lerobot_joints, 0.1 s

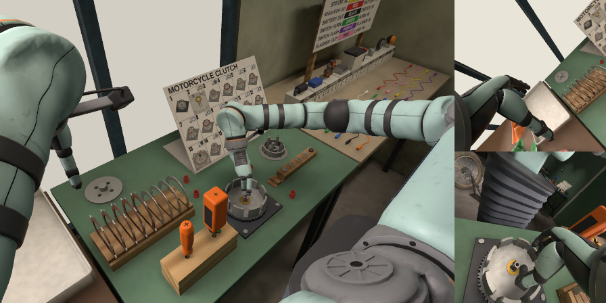R joints 63 23 -58 65 -122 119 53, 422 -54 90, -13 -14 -98, -76 65 1, 28, tips 13 11 91, 13 67 92, 5 37 62. L joints 59 98 -27 115 117 -94 67, 444 358 418, 0 0 -100, -100 0 0, 81, tips 13 10 103, 18 -89 104, 3 -89 105. Torso joints 302. Base. Camera 77 412 709, 52 -56 -65, -70 -72 6
{"right_j1.pos": 62.8, "right_j2.pos": 22.8, "right_j3.pos": -57.6, "right_j4.pos": 64.6, "right_j5.pos": -121.9, "right_j6.pos": 119.1, "right_j7.pos": 52.6, "right_grip.pos": 35, "right_thumb_x.pos": 13.2, "right_thumb_y.pos": 11.4, "right_thumb_z.pos": 90.8, "right_index_x.pos": 13.2, "right_index_y.pos": 67.4, "right_index_z.pos": 91.6, "right_middle_x.pos": 5.2, "right_middle_y.pos": 36.6, "right_middle_z.pos": 62.4, "left_j1.pos": 58.9, "left_j2.pos": 97.6, "left_j3.pos": -27.5, "left_j4.pos": 114.8, "left_j5.pos": 116.7, "left_j6.pos": -93.5, "left_j7.pos": 66.7, "left_grip.pos": 100, "left_thumb_x.pos": 12.7, "left_thumb_y.pos": 10.3, "left_thumb_z.pos": 103.3, "left_index_x.pos": 17.8, "left_index_y.pos": -89.0, "left_index_z.pos": 104.3, "left_middle_x.pos": 3.5, "left_middle_y.pos": -89.5, "left_middle_z.pos": 105.3, "t1.pos": 302.1, "forward.pos": 0.0, "left.pos": 0.0, "turn_left.pos": 0.0}

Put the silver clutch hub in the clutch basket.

{"right_j1.pos": 62.9, "right_j2.pos": 22.8, "right_j3.pos": -57.7, "right_j4.pos": 64.4, "right_j5.pos": -121.8, "right_j6.pos": 119.2, "right_j7.pos": 52.4, "right_grip.pos": 35, "right_thumb_x.pos": 12.6, "right_thumb_y.pos": 11.4, "right_thumb_z.pos": 91.2, "right_index_x.pos": 13.2, "right_index_y.pos": 67.6, "right_index_z.pos": 91.7, "right_middle_x.pos": 5.2, "right_middle_y.pos": 36.6, "right_middle_z.pos": 62.5, "left_j1.pos": 59.0, "left_j2.pos": 97.6, "left_j3.pos": -27.5, "left_j4.pos": 114.8, "left_j5.pos": 116.7, "left_j6.pos": -93.6, "left_j7.pos": 66.8, "left_grip.pos": 100, "left_thumb_x.pos": 12.7, "left_thumb_y.pos": 10.3, "left_thumb_z.pos": 103.3, "left_index_x.pos": 17.8, "left_index_y.pos": -89.0, "left_index_z.pos": 104.3, "left_middle_x.pos": 3.5, "left_middle_y.pos": -89.5, "left_middle_z.pos": 105.3, "t1.pos": 301.9, "forward.pos": 0.0, "left.pos": 0.0, "turn_left.pos": 0.0}
